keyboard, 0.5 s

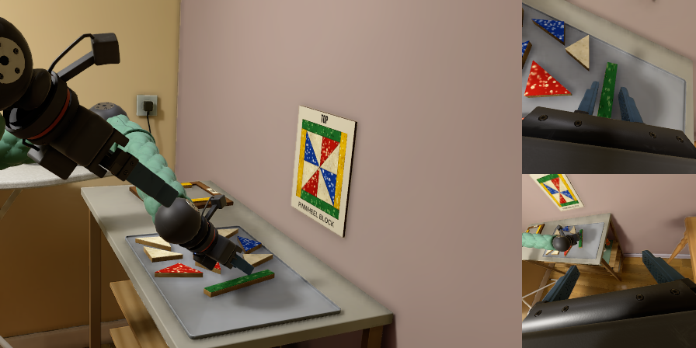R -131 168 625, 52 60 61, 69 12 -71, 110. L -10 489 1143, 59 61 52, 66 0 -75, 35. Base. Camera 540, 2 24 97, 100 -7 0

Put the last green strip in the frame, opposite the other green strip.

L> d1 f2 s2
